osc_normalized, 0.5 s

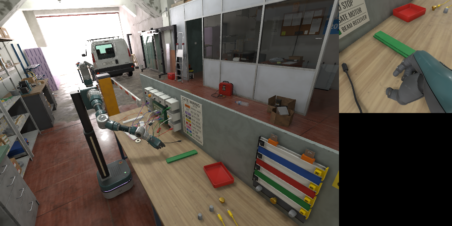R 417 -764 928, 56 18 -81, 24 -97 -4, 17, tips 15 25 125, 15 69 126, 6 44 74, -10 40 66, -22 39 59. Base. Camera -18 -1815 1763, 41 80 -44, 86 -50 -11

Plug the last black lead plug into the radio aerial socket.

[0.514, 0.124, -0.094, -0.002, -0.009, 0.093, 0.65, 0.000, 0.000, 0.000, 0.000, 0.000, 0.000, 0.000, 0.000, 0.000, 0.000, 0.000, 0.000, 0.000, 0.000, 0.000, -0.001, 0.000, -0.002]
